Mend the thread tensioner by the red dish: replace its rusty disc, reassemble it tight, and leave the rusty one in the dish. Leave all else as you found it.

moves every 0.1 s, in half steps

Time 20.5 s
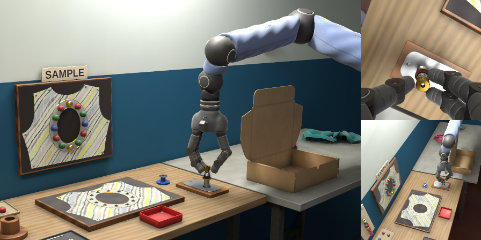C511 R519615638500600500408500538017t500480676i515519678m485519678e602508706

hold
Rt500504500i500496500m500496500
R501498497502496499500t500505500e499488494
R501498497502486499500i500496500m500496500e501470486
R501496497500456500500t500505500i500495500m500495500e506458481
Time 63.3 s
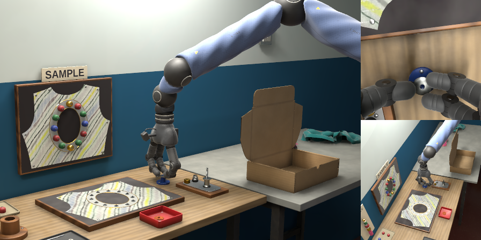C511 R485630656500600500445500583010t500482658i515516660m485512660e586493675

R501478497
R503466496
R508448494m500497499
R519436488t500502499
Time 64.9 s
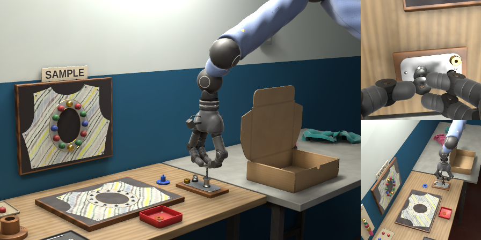C511 R518615637500600500441500581009t500482659i515515660m485511660e605474683

hold
R501498497
R501500497
R502504499
R502510499
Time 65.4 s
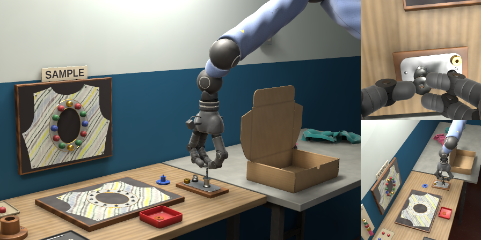C511 R519616638500600500441500581009t500481659i515515660m485511660e605474683

R501514497
R501516497
R501522497
R501528497
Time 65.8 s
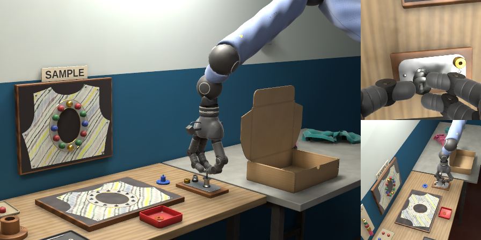C511 R519621637500600500441500581009t500481659i515515660m485511660e604477683

R501526497
R501518497
R501508497
hold
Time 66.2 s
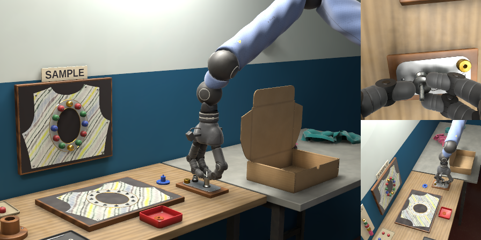C511 R519624637500600500441500581009t500481659i515515660m485511660e602479684

hold
Rt500501499i500499499m500499499
R501496497t500499500i500499500m500499500
Rt500498500i500502500m500502500
Rt500497500i500503500m500503500
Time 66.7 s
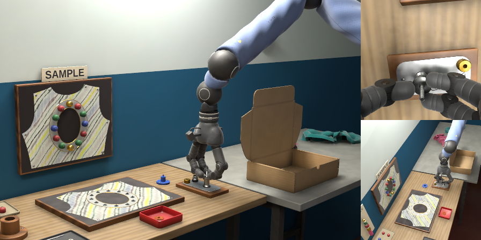C511 R519624637500600500441500581011t500480659i515516660m485512660e602479684

Rt500496500i500505500m500505500
R501496497t500493500i500508500m500513500
R501488497t500493500i500509500m500513500
R501478497
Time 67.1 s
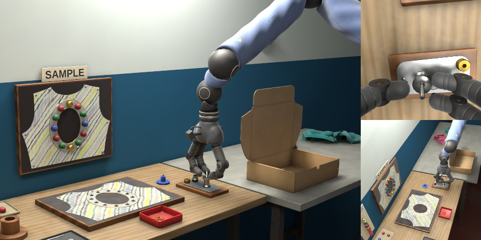C511 R519623637500600500441500581029t500473659i515524660m485524660e602479684

R501466497
R500458500
R494456505500506500500
R489460513500516500500
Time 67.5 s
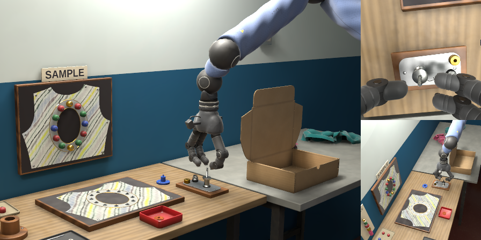C511 R518615638500600500444500583033t500471659i515527660m485527660e605475684

R483472520500526500500
R480484526502532499500
R480494526502536499500
R478500527500536500500
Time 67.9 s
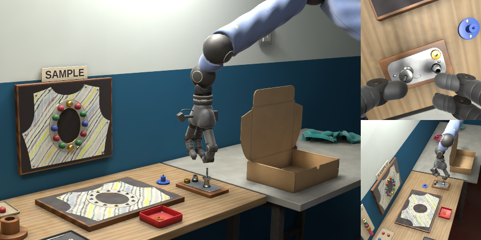C511 R514612644501600500466500594033t500471659i515527660m485527660e606476685

R480508526501536502500e489522510
R482514525503534501500
R488524515502534499500
R493532508500534500500
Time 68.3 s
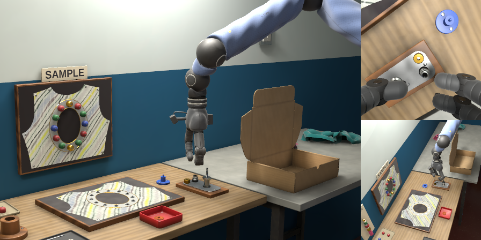C511 R510615649501600500488500599033t500471659i515527660m485527660e603481688

R497536504501524502500
R500534500501512502500
R500518496
R502504495
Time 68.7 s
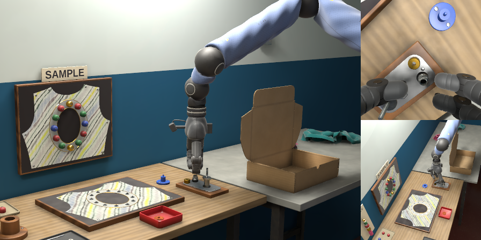C511 R510622649500600500500500600033t500471659i515527660m485527660e601486690

hold
R501498497
R500502500t500501500i500499500m500499500
R500520500
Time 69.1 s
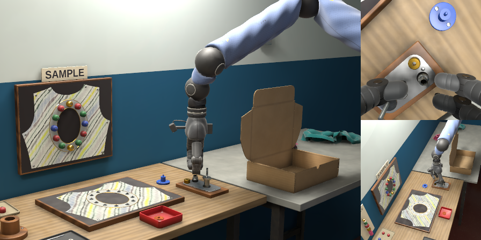C511 R510623650500600500499500600032t500472659i515527660m485527660e601486690

R501536497500502500500
R501538497
R502528499
R502512499
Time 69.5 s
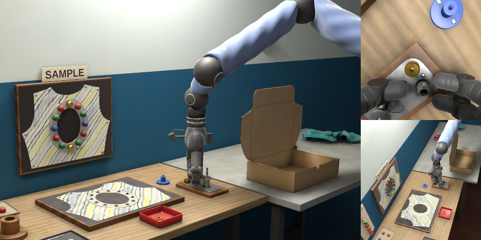C511 R510631650500600500500500600031t500472659i515526660m485526660e599491691

R501502497
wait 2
Rt500504500i500496500m500495500
Rt500505500i500495500
Ri500495500m500495500
